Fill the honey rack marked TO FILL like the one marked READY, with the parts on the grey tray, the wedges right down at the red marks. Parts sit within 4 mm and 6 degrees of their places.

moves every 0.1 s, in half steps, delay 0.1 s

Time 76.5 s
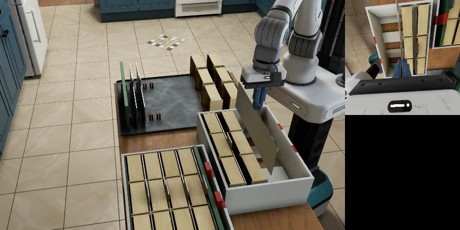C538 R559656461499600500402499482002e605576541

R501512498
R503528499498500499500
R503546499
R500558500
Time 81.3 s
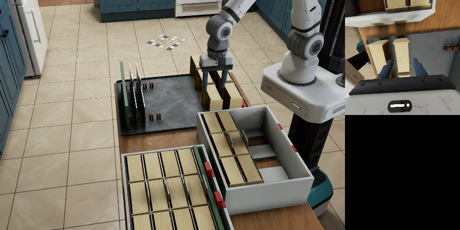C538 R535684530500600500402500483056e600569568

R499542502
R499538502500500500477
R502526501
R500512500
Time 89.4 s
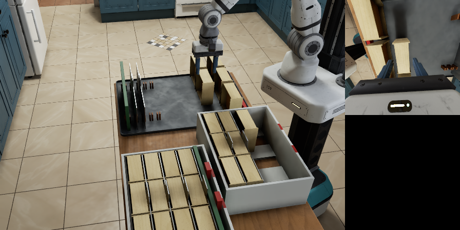C538 R529687560500600500402500482056e599568577

R500528500
R498512499
R500504500
hold
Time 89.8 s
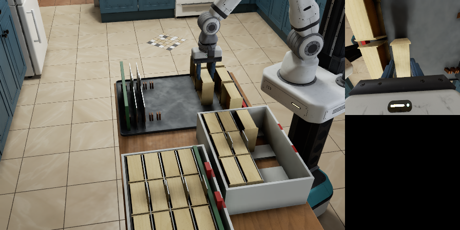C538 R529693560500600500402500482039e595570576

hold
hold
hold
R502480501
R502458501
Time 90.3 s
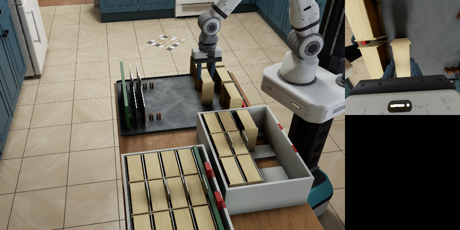C538 R529693560500600500402500483039e595570576

R500426500
R500404500
R500396500
R502400497
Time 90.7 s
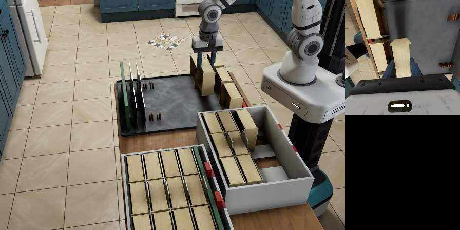C538 R529678560500600500402500482039e604567578

R507418483
R514438464
R522458434
R529476410
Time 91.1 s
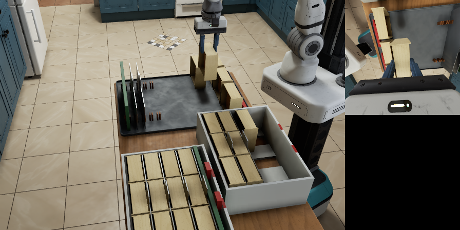C538 R531660556500600500402500482039e613565580

R533490399
R534496397
R534500397
R534500397
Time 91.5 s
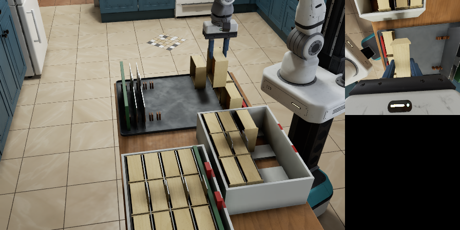C538 R538657536500600501402500482039e615565577

R536502398
R534502397
R534502397
R534500397
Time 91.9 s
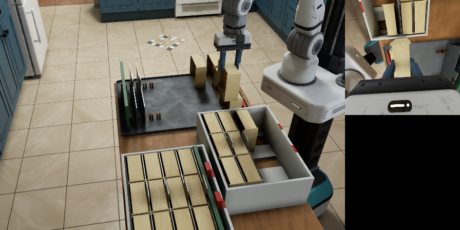C538 R546657514500600501402500482039e613566570

R534500397
R534500397
R534502397
R534500397
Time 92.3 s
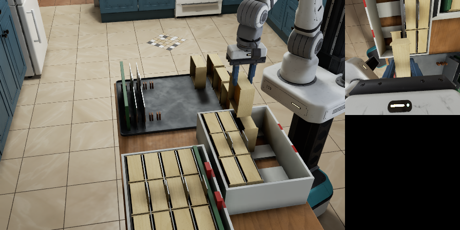C538 R554657492500600501402500482039e610568560

R534500397
R534502402497502501500
R529510419
R520518442498500499500
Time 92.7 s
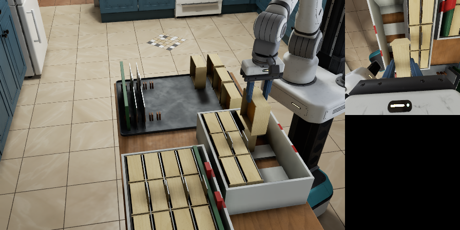C538 R562657470500600501401500483039e607573547

R509518468
R504512489
R500504500
hold
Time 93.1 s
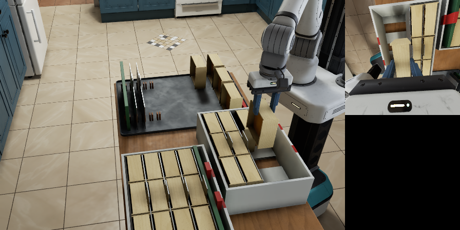C538 R565660461500600500401500483039e606576541

hold
hold
hold
R502514501499500502500
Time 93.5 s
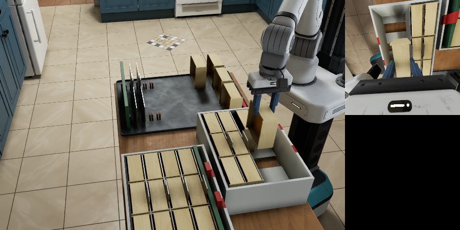C538 R565661461500600500401500483039e606576541

R502532501
R502554501501498503500
R502572501
R501588503499500502500
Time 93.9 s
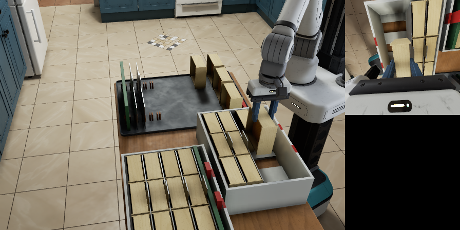C538 R565669462499600500402499482039e606577540

R499590502
R498580503
R499564502
R501542503
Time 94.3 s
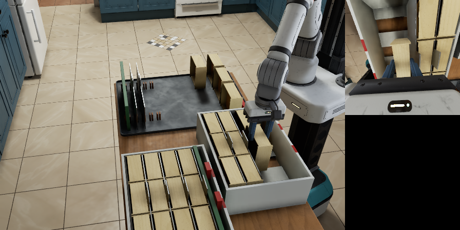C538 R565688462498600499402498483039e603580535

R501522503500500500510
R500508500500500500506
hold
R500502500
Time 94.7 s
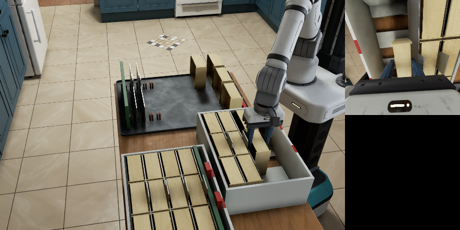C538 R565692462498600499402498483045e602582532

hold
hold
hold
R500478500
R501454503
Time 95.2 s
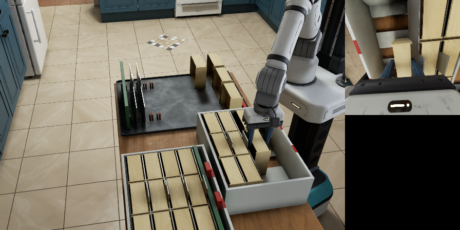C538 R565692462498600499402498483045e602582532

R496432514
R491426532500500500511
R481438561
R475460587
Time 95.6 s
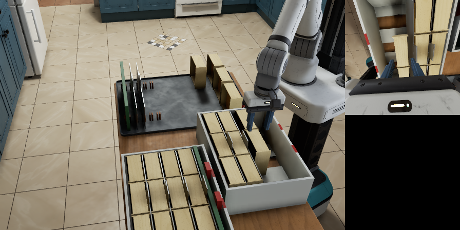C538 R563678467498600499402498483045e604577539

R470480603
R468494606
R467504608503500499500
R467508608
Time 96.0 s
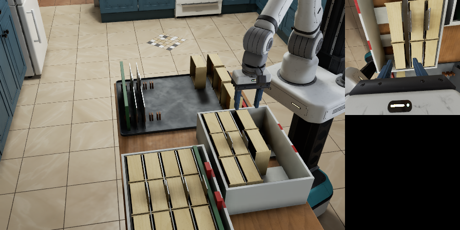C538 R556674489498600499402498483056e607571554

R468510606
R468510606
R467510608
R465508607
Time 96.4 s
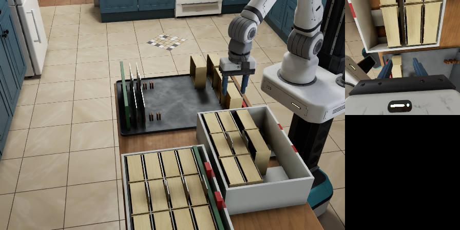C538 R549676512499600499402499483056e608568564

R468508606
R468510606
R465510607501500498500
R465508607
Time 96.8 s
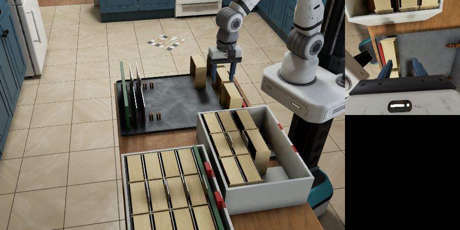C538 R541678536499600499402499483056e609566572

R467510608
R467510608
R465508607
R465508607
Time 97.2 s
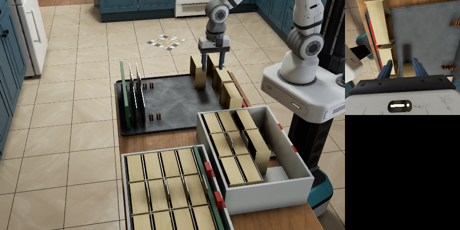C538 R534680559500600499402500483056e607566578

R465510607
R466508605
R471508590503500499500
R476506569
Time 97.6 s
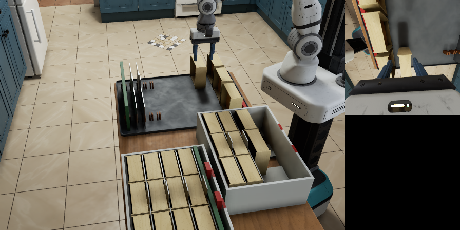C538 R527682581500600499402500483056e602567583

R484504544
R492502521
hold
R499498502502500501500
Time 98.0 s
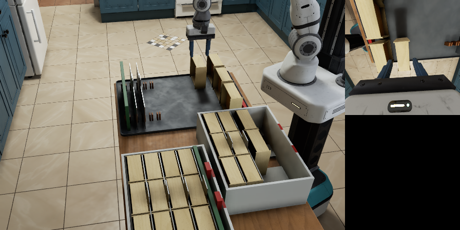C538 R524683589500600499402500482056e599568586

hold
R500500500
hold
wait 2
R498518499
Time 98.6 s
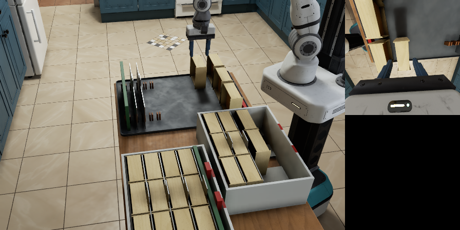C538 R524683590500600500402500482056e599568586

R498536499
R498544499
R501540498500500500477
R501526498
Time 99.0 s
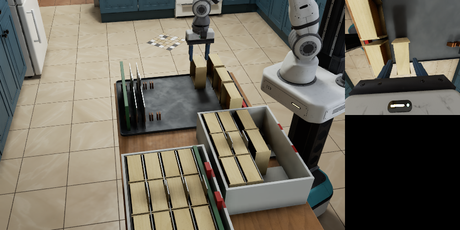C538 R524689589500600500402500483056e595570586

R500512500
R500504500
hold
hold
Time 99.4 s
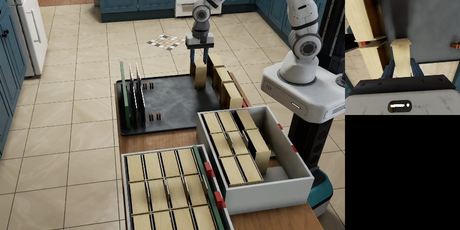C538 R524693589500600500402500482040e592570586

hold
hold
R500480500
R500454500
R502422501
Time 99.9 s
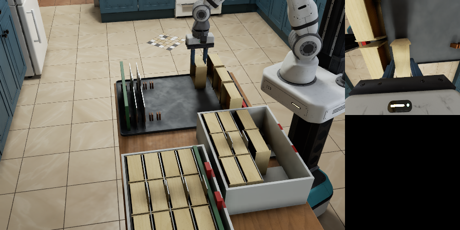C538 R524692589500600500402500482039e593570586

R503402499
R502392492
R505394480
R513408454
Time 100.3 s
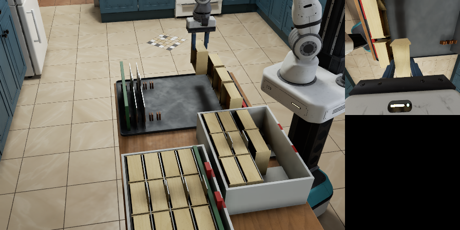C538 R524672589500600500402500483039e605566586

R520424430
R525448413
R528470401
R529486394
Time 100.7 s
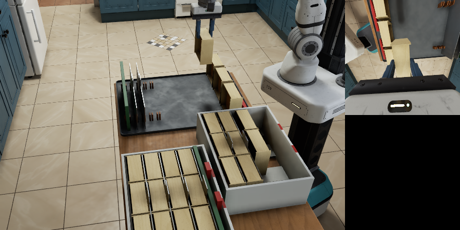C538 R528655575500600501402500483039e616564583

R530496393
R529500394
R529500394
R530502393
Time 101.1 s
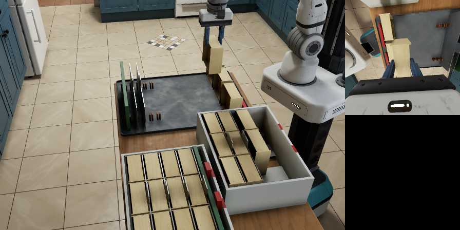C538 R535653552500600501402500482039e619564581

R530502393
R529502392
R529502392
R529502392
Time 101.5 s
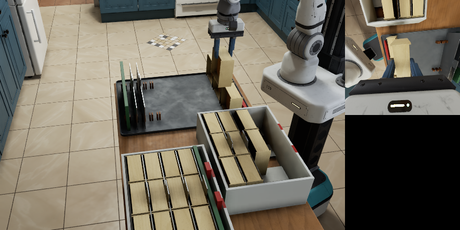C538 R542653529500600501402500482039e617564576

R530502393
R530502393
R529502392
R529502392
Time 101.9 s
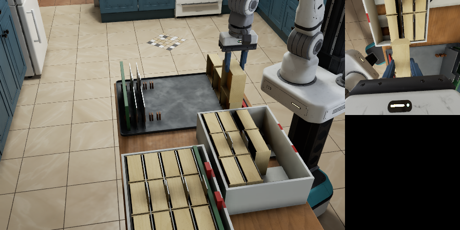C538 R549653506500600501402500482039e613566568

R529500392
R530500393
R530502393
R529502392
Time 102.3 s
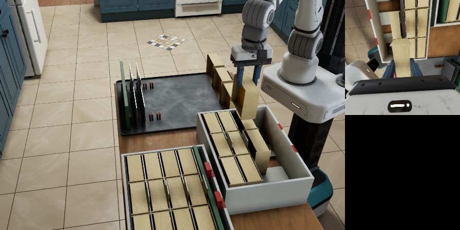C538 R556653483500600501402500482039e609570556

R529500392498500499500
R530500393
R532500394
R531506395
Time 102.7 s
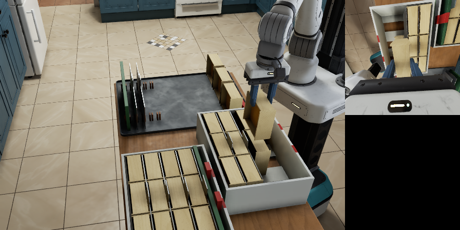C538 R562653459500600501402500482039e606577540

R529514399
R521526420
R514534448
R507528476
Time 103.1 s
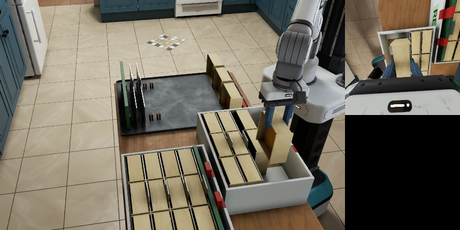C538 R569656438500600501402500482039e604587524

R502516492
hold
hold
hold
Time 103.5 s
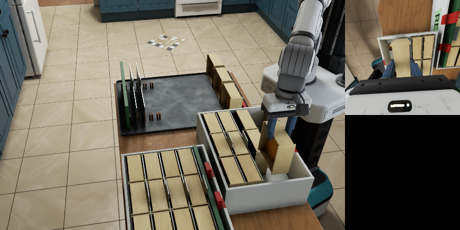C538 R570661435500600500402500482039e604590521

hold
hold
R503516499499500502500
R504534500498500503500
R504546500500500504500
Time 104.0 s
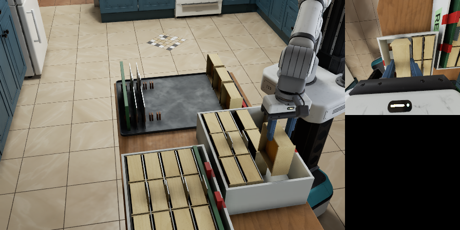C538 R570663435499600500402499482039e604590521

R502554501
R499574502
R499588502
R500588500
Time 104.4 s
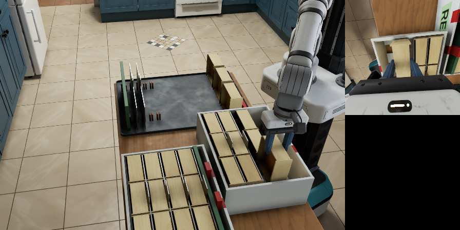C538 R570677435498600500402498482039e604591520

R500576500
R500552500
R500528500500500500510
R500510500500500500506
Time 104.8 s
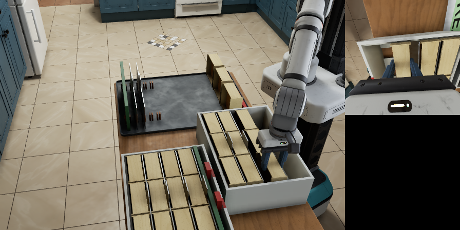C538 R570692435498600500402498483039e602595516

hold
hold
hold
hold
